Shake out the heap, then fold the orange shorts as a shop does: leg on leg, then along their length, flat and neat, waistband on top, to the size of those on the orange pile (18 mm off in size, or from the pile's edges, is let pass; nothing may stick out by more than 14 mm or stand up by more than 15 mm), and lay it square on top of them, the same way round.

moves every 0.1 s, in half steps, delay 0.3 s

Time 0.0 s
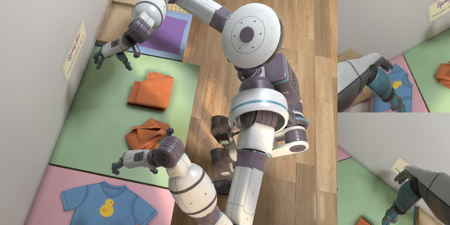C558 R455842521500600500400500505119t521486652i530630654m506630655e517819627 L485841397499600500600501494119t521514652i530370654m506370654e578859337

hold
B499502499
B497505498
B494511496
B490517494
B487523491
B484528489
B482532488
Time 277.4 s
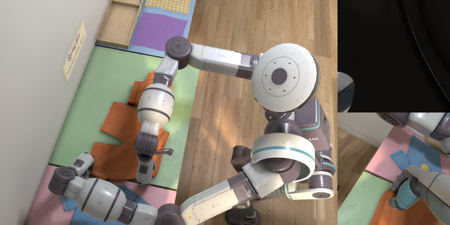C558 R499900417513591538471540413021t521538653i530579654m506580655e526824529 L430900418504599512471512405000t518448651i526431654m506432653e519867355

R500502504t502524491i500485495m500492497
R500502504t503527489i499483494m500491496
R500502504m500493497
R500502504i499486495
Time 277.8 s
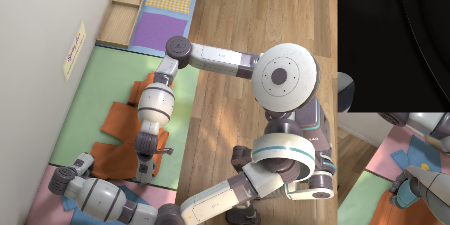C558 R499900418513591538471540413005t522548651i530572653m506575653e526824529 L430900418504599512471512405000t518448651i526431654m506432653e519867355

R500504504
Rt503520492i500485494m500494498
Ri500484494m501493498
Rt503521491
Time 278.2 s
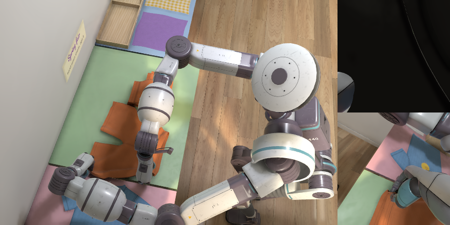C558 R499900419513591538471540413000t521551650i529571653m506572652e526824530 L430900418504599512471512405000t518448651i526431654m506432653e519867355

hold
Rt503522491i500483494m500493497
hold
hold
Rt503523490i499483493m500492497
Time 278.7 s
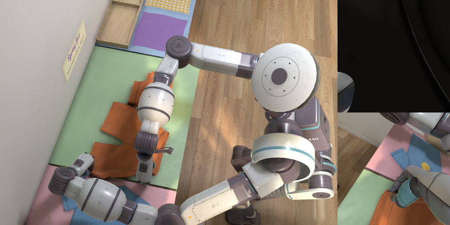C558 R499901419513591538471541413000t522551651i530570654m506571653e526825531 L430900418504599512471512405000t518448651i526431654m506432653e519867355

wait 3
R502492504i499482493 L500490504
R503484505498500501500 L502478508
R502476508495500503500m501492497 L503466512
R502474510495498503500t503524490 L504464514
R503472512495498503500 L503462516502500499500
R505472511494498501500e507486525 L504464518
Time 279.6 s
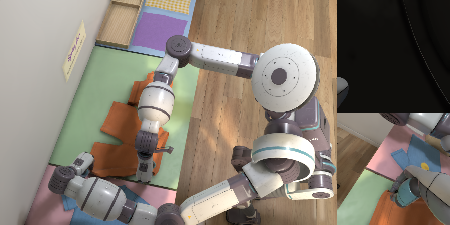C558 R499899419513592538471540413000t522551651i530570654m505570653e526824531 L430898419504599512471512405000t518448651i526431654m506432653e519867355

R504474514494500501500 L505464520
R504474514494500501500 L506464523
R506476517494500501500m501492496 L507466525
R506478517492498502500 L507470530e494488505
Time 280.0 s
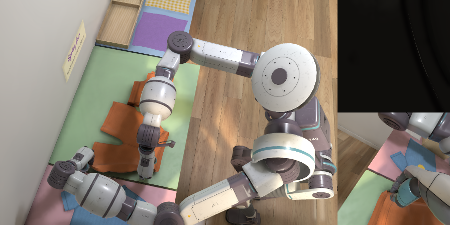C558 R500894421511593534472536411000t522551651i530570654m506570654e528822536 L431890422504599512471513405000t518448651i526431654m506432653e518865356

R507482521490498502500 L509472533498500501500
R508484523488500503500 L509474538496500502500
R508484527486500504500 L512476545495500503500
R508484532485500505500 L514478549495500503500
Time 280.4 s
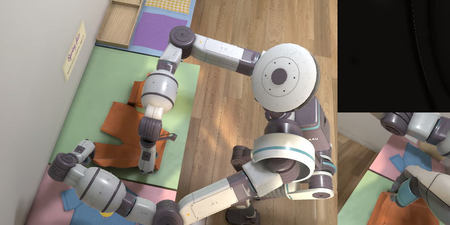C558 R500889424510595530472531409000t522551651i530570654m506570654e530821543 L433884427504599512471513405000t518448651i526431654m506432653e516863357

R511486533484500503500e529510564 L517478556492500502500
R511486534484500503500 L518480558492498502500
R510486537485498505500 L518480562493498503500
R510490537485498505500 L518484562493498503500
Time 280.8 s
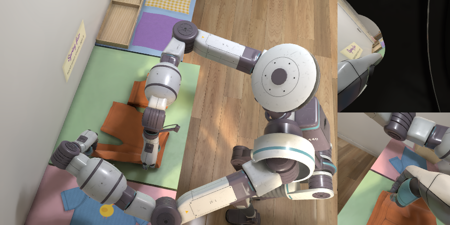C558 R502886429507598521471522407000t522551651i530570654m506570654e534823553 L435879436503600509471509405000t518448651i526431654m506432653e515861360

R512492536484500503500 L519486564492500502500
R511494539484500503500 L518488562492500502500e488488532
R510494537485500505500i499481492 L518490562493500503500e489488529
R511498534485500505500 L517492560493498503500
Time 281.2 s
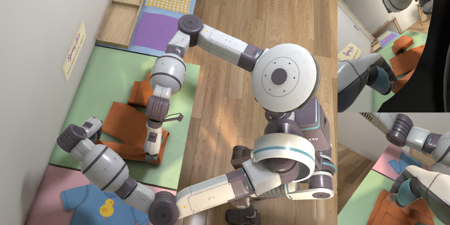C558 R504883436503599510472510405000t522551651i530570654m506570654e541826565 L438875448501600503472503404000t518448651i526431654m506432653e512860365

R511500533485500505500i500481492 L518500558492500502500
R509502533486498502500 L515502557490500502500
R508502532486498502500e540518543 L517504556490500502500
R507504530486500504500 L516506554489498505500
